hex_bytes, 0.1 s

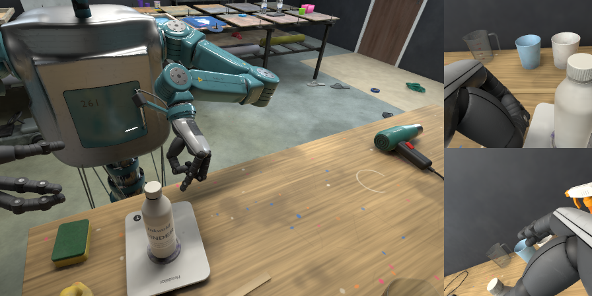R -251 271 299, 90 18 41, 41 0 -91, 96, tips 15 -12 123, 21 106 124, 4 106 125. L -72 391 387, -27 86 -43, -85 1 53, 0, tips 26 -49 83, 17 -53 126, 6 -44 76. Camera 1433, 2 60 80, 100 -3 0

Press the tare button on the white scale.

8008008008008008000008008008008008008008008008007FE805808800800800FE87F080E7F37FE81E7F7800800800
